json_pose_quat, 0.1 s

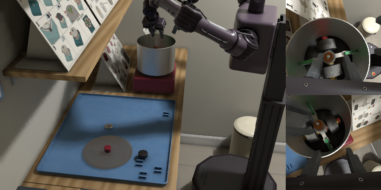R 436 -17 337, 37 -5 -93, -15 -99 -1, 52. L 526 30 311, -5 -51 -86, -100 7 1, 40. Base. Camera 12 1691 1008, 29 -80 -52, -94 -34 1
{"right": {"position": [0.436, -0.017, 0.337], "rotation": [0.011, 0.979, -0.073, 0.189], "gripper": 0.052}, "left": {"position": [0.526, 0.030, 0.311], "rotation": [0.200, 0.659, -0.703, 0.178], "gripper": 0.040}, "base": [0.000, 0.000, 0.000]}

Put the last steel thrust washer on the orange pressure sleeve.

{"right": {"position": [0.435, -0.017, 0.337], "rotation": [0.011, 0.979, -0.073, 0.190]}, "left": {"position": [0.496, 0.061, 0.327], "rotation": [0.191, 0.702, -0.667, 0.162]}}
